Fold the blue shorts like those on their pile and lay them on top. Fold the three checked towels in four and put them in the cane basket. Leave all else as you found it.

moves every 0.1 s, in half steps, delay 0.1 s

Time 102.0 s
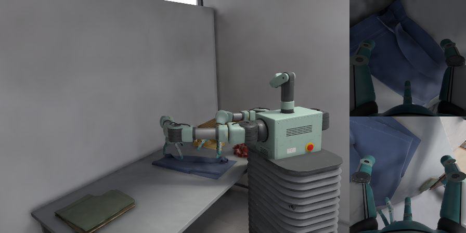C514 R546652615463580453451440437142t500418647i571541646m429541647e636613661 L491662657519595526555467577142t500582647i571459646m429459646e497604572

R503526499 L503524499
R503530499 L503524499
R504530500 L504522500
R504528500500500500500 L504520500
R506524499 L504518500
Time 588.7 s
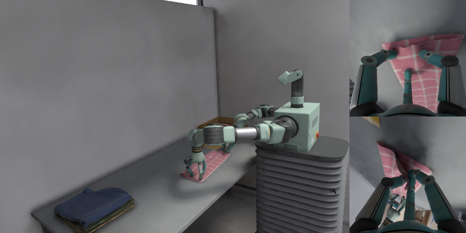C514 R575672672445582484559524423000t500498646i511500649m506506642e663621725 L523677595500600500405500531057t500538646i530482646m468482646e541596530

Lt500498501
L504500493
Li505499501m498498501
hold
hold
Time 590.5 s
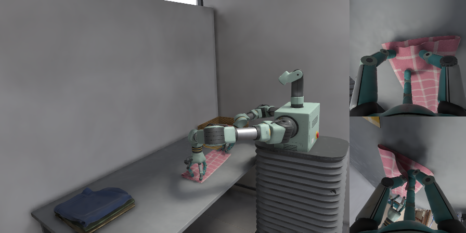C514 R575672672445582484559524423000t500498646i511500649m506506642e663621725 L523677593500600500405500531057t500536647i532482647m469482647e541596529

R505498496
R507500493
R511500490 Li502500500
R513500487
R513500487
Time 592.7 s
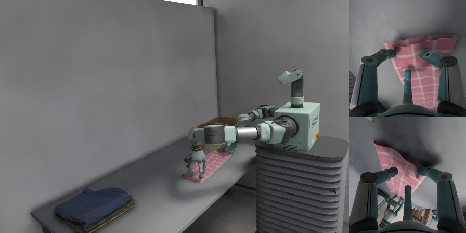C514 R578672669445582483559524423048t500468647i528516646m472516646e663622725 L523673593500600500405500531056t500536647i531482647m469482647e541594528

R511492502t500501500 L504474493
R515492502 L503470488
R518490504 L502468485
R520492503 L502466485
R520490503 L502466485
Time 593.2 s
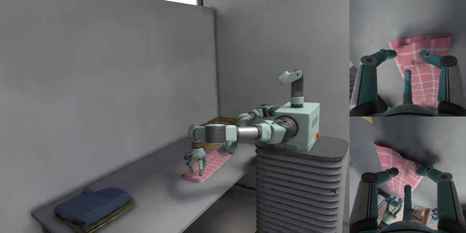C514 R580671670445582483559524423047t500469646i528516646m473516647e665621726 L523668591500600500405500531056t500536647i531482646m469482647e543592525

R520492503 L502466485
R520492506 L502466485
R525490506 L503466483
R531484507 L503466483
R537478509 L502466485
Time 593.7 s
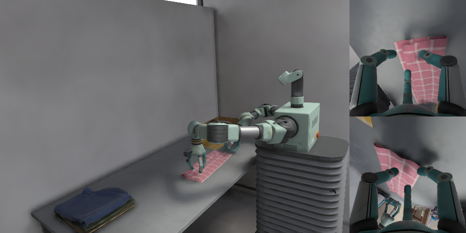C514 R584669671445582483559524423047t500469646i528516646m473516647e669620727 L523662588500600500405500531056t500536647i531482646m469482647e544590522

R540474508 L502466485
R541474509 L502466485
R541474509 L501466484
R541474509 L501466484
R541474509 L502466485
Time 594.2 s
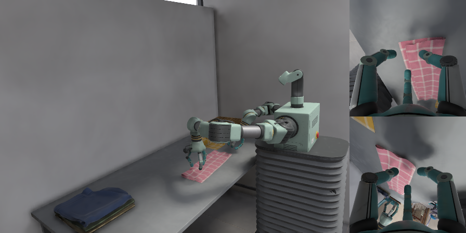C514 R592665672445582483559524423047t500469646i528516646m473516647e676617730 L523656585500600500405500531056t500536647i531482646m469482647e546588519

R535480508 L503472488
R523486505 L503480492
hold
R504496500
hold
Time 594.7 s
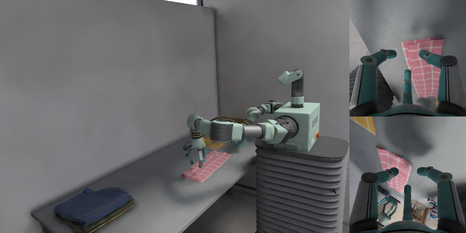C514 R596662674445582483559524423047t500469646i528516646m473516647e680616731 L523652583500600500405500531056t500536647i531482646m469482647e547587517

L503498499
Rt500495500i504502500m496502500
R501498498503498499500t500494500i505503500m495503500
R498496499504494498500
R494496499508488495500
R490496496509484494500
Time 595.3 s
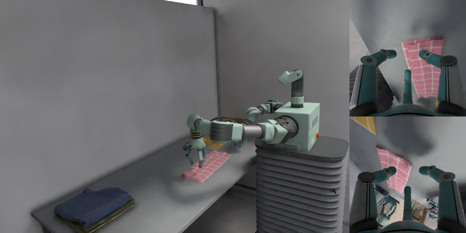C514 R596662673446583483562525425058t500463647i532518646m468518647e679615730 L523652583500600500405500531056t500536647i531482646m469482647e547587517

R488496497513480491500
R486496496514476490500e459464493
R482494496517472487500e451460491 Le499494506
R480494494517468487500
R478494493518466486500
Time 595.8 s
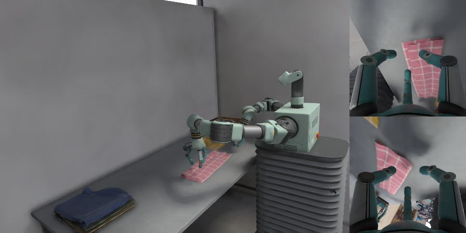C514 R592662673455588483575526439058t500463647i533519646m468518647e671608729 L523652583500600500405500531056t500536647i531482646m469482647e547587517

R478496493518466486500
R476496492521466485500
R476496492521466485500
R476496492520466487500
R475496494518466486500
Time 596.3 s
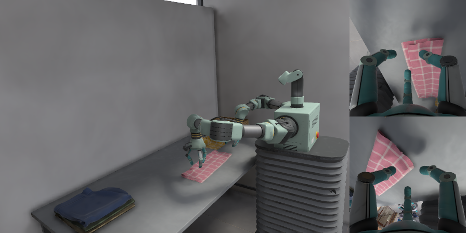C514 R588662671469594487590525463058t500463647i533519646m468518647e659601725 L523653583500600500405500531056t500536647i531482646m469482647e547587517

R475496494517466485500
R475496494516466486500
R475500494511464486500
R475502494508464486500
R475506494505462484500
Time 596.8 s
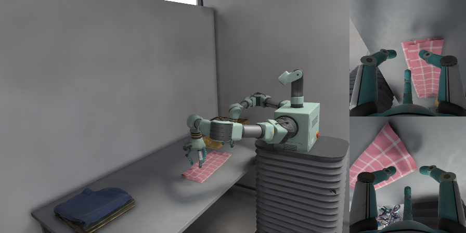C514 R582662670481598490598517488058t500463647i533519646m468518647e649596719 L523652583500600500405500531056t500536647i531482646m469482647e547587517

R473510495505462484500
R473512495503462483500
R473516495504462486500
R474518493502462485500
R473522495504462486500
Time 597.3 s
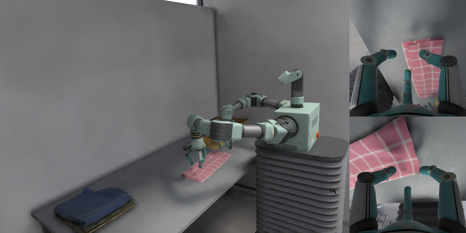C514 R577665669495599490599506515058t500463647i533519646m468518647e639594712 L523653583500600500405500531056t500536647i531482646m469482647e547587517

R474522493502464485500
R475522494504466486500
R480518494503470488500
R483516497504476490500
R488512497501482494500
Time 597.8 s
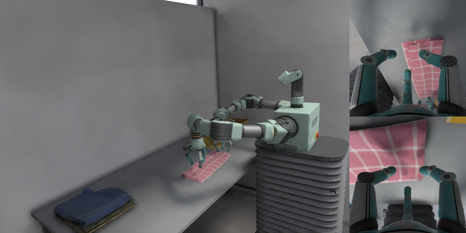C514 R572670668507599492593496537058t500463647i533519646m468518647e630595704 L523653583500600500405500531056t500536647i531482646m469482647e547587517

R491508499500486496500
R496504500
R500500500501496498500
hold
R503498499
